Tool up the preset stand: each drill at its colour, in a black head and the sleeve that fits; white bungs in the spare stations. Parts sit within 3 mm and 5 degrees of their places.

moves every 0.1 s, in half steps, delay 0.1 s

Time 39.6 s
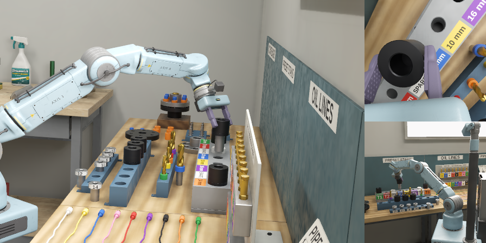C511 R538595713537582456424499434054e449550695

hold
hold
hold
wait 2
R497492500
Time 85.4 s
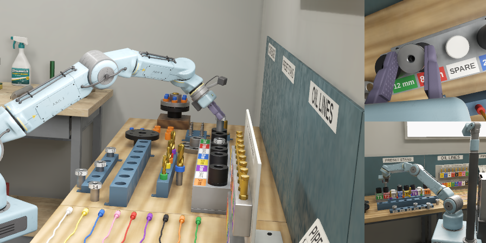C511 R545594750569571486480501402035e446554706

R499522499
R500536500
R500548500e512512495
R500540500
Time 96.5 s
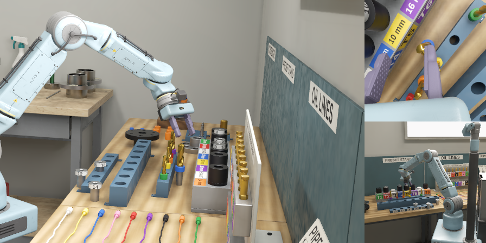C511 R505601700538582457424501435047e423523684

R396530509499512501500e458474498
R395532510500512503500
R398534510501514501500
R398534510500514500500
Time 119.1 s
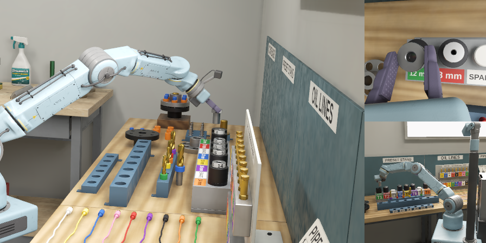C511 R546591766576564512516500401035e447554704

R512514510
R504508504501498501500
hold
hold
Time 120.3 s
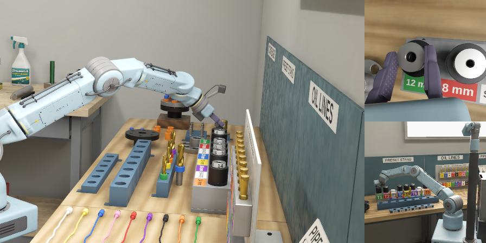C511 R547604768575564515519500402035e450559705

R500510500
hold
hold
R500502500499500501510
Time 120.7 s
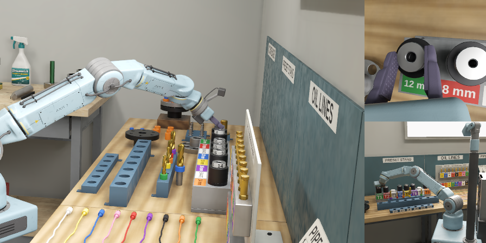C511 R547605768575564515519501402035e450559705

R500502500499500501509
hold
hold
hold
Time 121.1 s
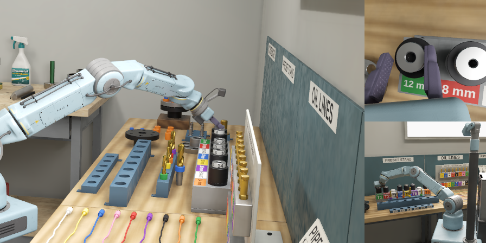C511 R547605768575564514519500402044e450560705

R500494497
R500488494
R500480494
R496474496500502500500
R475474488501512501500
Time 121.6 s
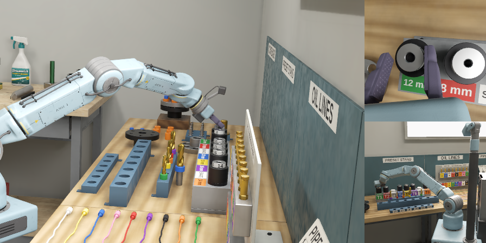C511 R547602767575564514519500402044e449558704

R451478477501522504500
R435488468500528508500
R429500462501532510486e461448493
R426506462501534510500
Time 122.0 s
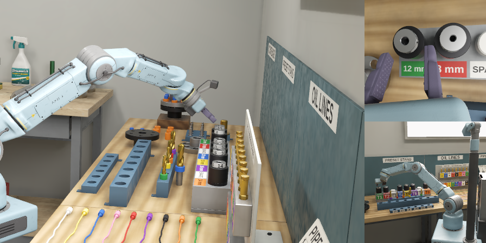C511 R536599761574568502502501400044e441546703

R426508462501534510500
R425510463501534510500
R424512462501534510500
R424510462501534510500
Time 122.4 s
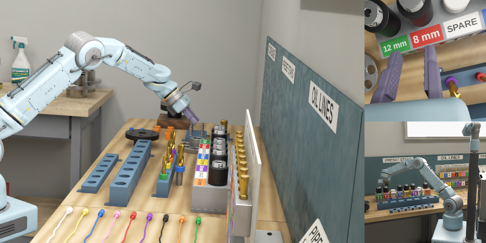C511 R520600753567573485477502403030e432537703

R429510465500532508500
R446508474501524507500
R462506483500516506500
R481502491
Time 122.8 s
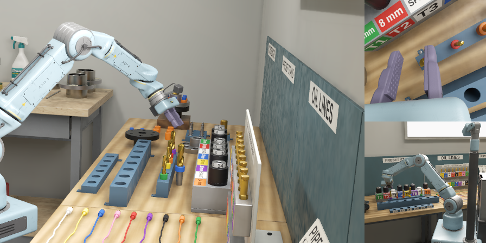C511 R506602746559576473458501409030e427532703

hold
R500500500500502500500
hold
R501502501500500500496
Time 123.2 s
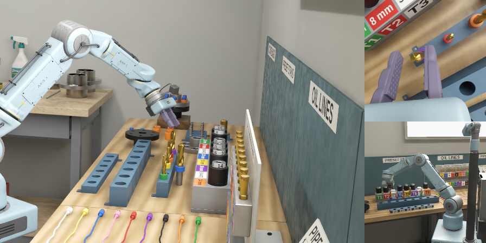C511 R505602746558576471455500411030e426532703

R504508504
R505516509
R504538507e520518506
R501554504
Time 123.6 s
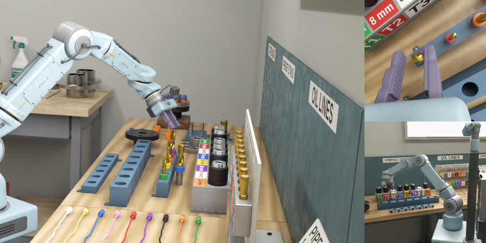C511 R505605747558576471455501411026e429534704

R504544504
R504518507
R501504504
R501502501
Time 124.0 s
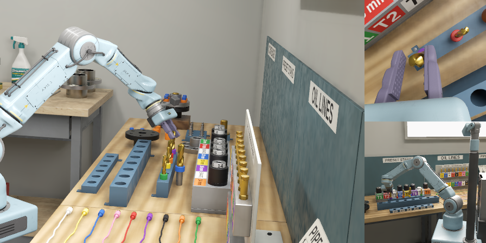C511 R506612748558576471455500411026e431537706

R500500500500500500474
R500500500
hold
hold
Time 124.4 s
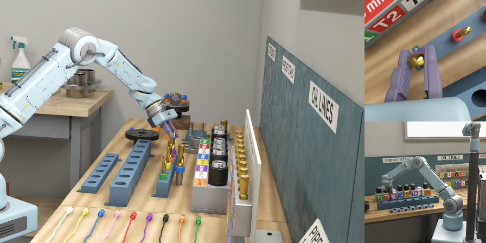C511 R506613748558576471455500411015e431537706

R500496500
R500480500
R500458500
R500430500
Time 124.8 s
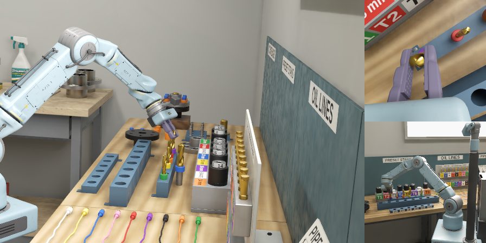C511 R506610748558576471455500411015e429536705

R501410499
R505418487
R514438471
R530456445
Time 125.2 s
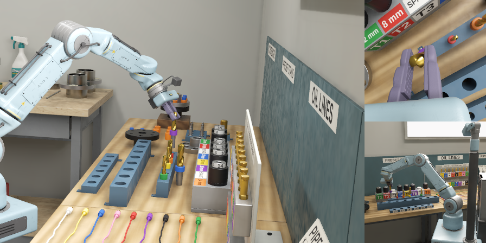C511 R507593746558577472455500410015e425530701

R543462422
R546466411
R547466410e509486445
R548468407
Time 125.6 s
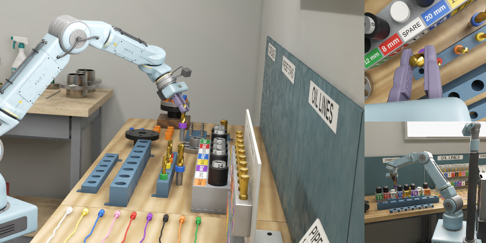C511 R516585729558576471455500411015e426527690

R549470406
R547470410500500500500
R547472410
R549474409
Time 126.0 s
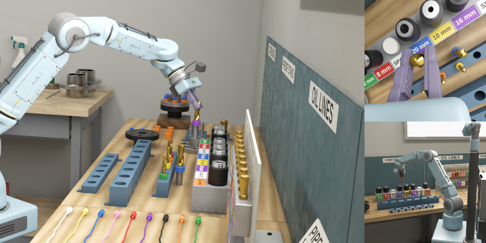C511 R526578709558577471455500411015e429526680

R549476409
R549484409
R546494414
R531508442
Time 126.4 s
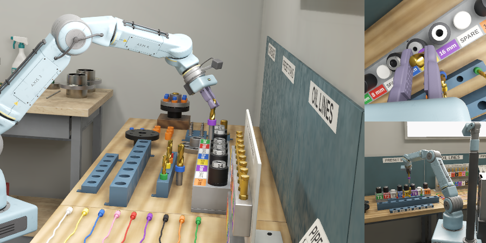C511 R537574688558577471455500411015e433528672

R515518469
R505514490
hold
hold
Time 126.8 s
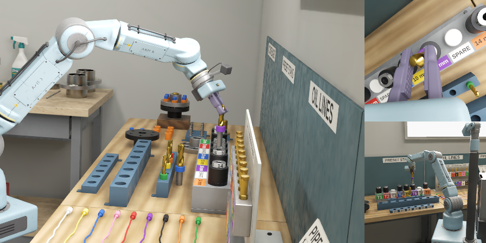C511 R540577682558576471455500411015e434529670

hold
R500504500
R499512499
R499518499
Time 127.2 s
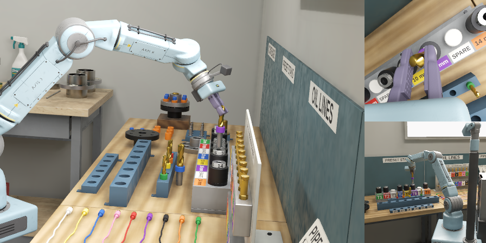C511 R540578682558576471455500411015e434529670

R500520500
R500526500
R500534500e509508492
R500536500e510508493
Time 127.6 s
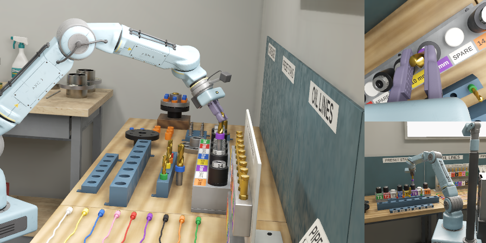C511 R540584682558576471455500411015e435530669

R500536500
R499528501
R500518500
hold
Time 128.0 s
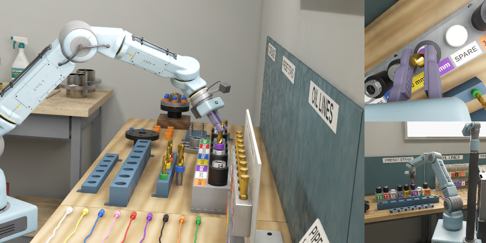C511 R541590682558576471455500411015e437531669

R499502501
hold
hold
R500504500501500501510
hold
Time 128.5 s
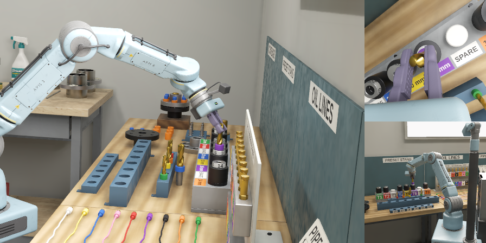C511 R540590682558576471455501411016e437531669

R500502500
hold
R499496499
R499492496
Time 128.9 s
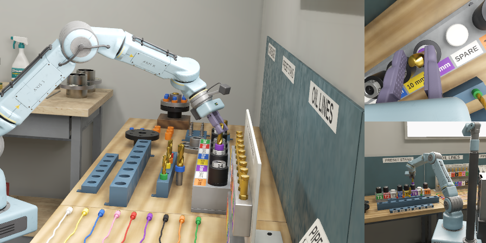C511 R540590682558577472455501411025e437531669

R499484496
R499472499
R491464502
R478462509
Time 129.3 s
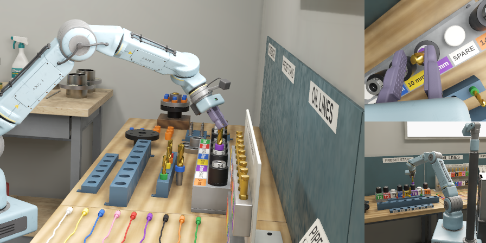C511 R539585681558577472455501411025e435529669

R461480517
R442512526
R432542530500500500509
R431556531
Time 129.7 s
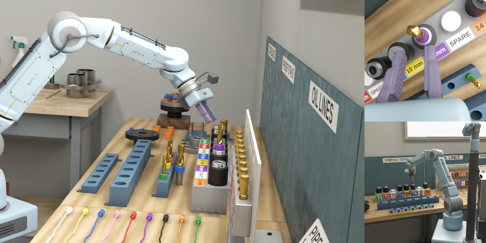C511 R528586686558577472455501411027e427523671

R432560530
R432560530
R442548526
R457532518
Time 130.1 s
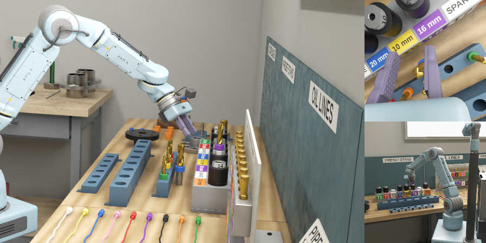C511 R514599693558577472455501411034e421520675

R476516509
hold
hold
hold
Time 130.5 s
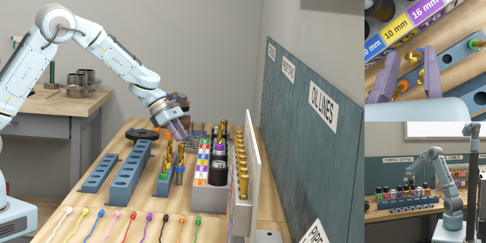C511 R511601694558577472455501411034e420519676

R505506512499500501496
R509518522
R508540517e527518508
R503556506
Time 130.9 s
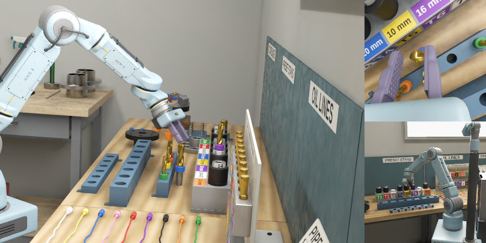C511 R512605697557577471455500411030e423522678

R503544503
R502520509
hold
R501502501
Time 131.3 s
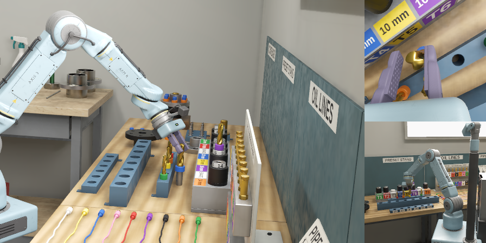C511 R513611698557577471455500411030e427524679

R500502500500500500470
R500500500
hold
hold
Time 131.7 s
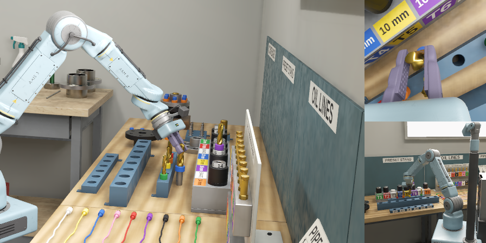C511 R513611698557577471455500411019e427524679

hold
hold
R500496500
R500482500
R501462501
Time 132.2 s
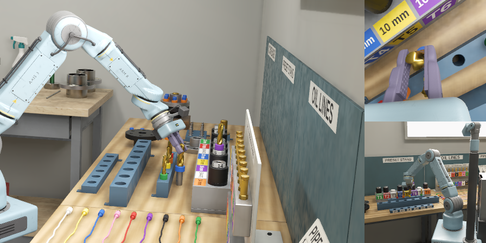C511 R513611698557577471455500411019e426524679

R507434505
R517412509
R532406520
R546410529
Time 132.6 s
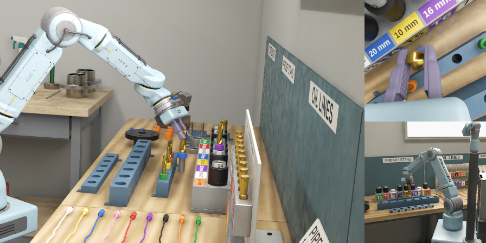C511 R515596700557577471455500411019e423521678

R557420535
R561428536
R564438539
R565444541
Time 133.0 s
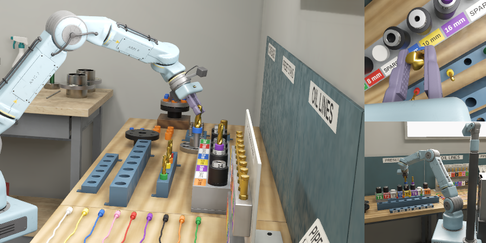C511 R528579707557577471455500411019e430528683

R565458538
R561478536
R544502527
R521520514500500497500
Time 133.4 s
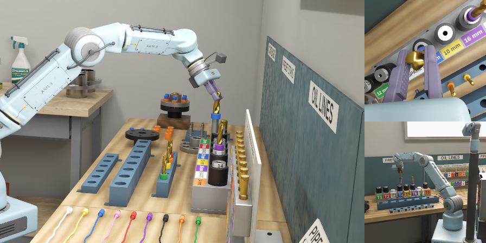C511 R541572715557577471455500411019e441540691

R506516503
hold
hold
hold
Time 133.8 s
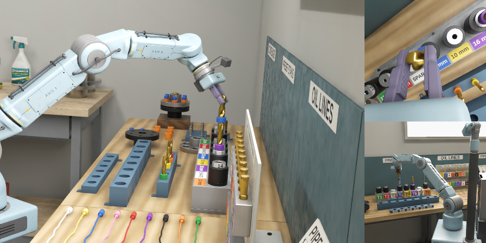C511 R543575716558577471455500411019e442541691

hold
hold
R499506499
R499512499
R499516499
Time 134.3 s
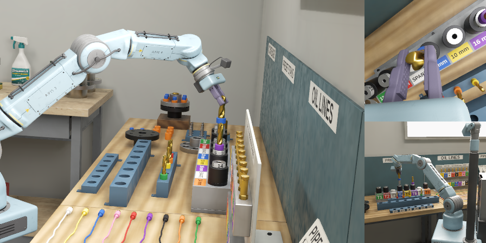C511 R542577716557577471455500411019e442541691

R500518500e505500490
R500526500
R501534499
R500536500
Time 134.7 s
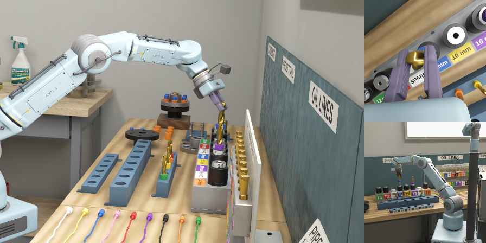C511 R543582716558577471455500411019e443541690

R499536499
R500528500
R499516501
hold
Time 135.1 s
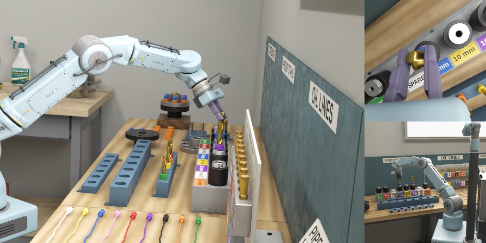C511 R543589716558577471455500411019e443541689

hold
R500502500
hold
R500502500501500501510
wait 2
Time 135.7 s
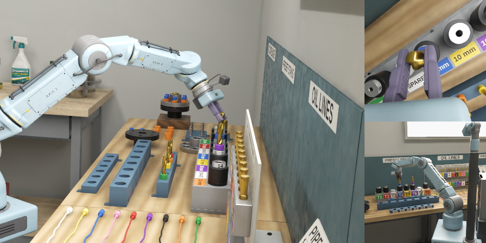C511 R542589716557577472455501411024e443541689

hold
R500500500
R499496499
R499488496
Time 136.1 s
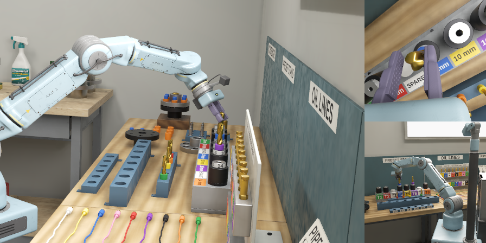C511 R542589716557577472455501411029e443541689

R499476496
R499460499
R496436498
R489420497500498500500
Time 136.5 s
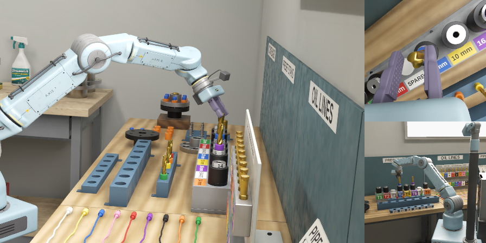C511 R542582715557577472455501411029e442540689

R475442491
R461478484499496499500
R448516480499494499500
R439546478500494500495
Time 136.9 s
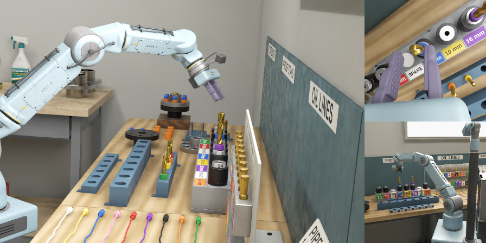C511 R536572713559576473458501409029e433530685

R436566478501494501500
R434572476501494501500
R434572476500494500500e464472476
R433574478499494501500e468478480
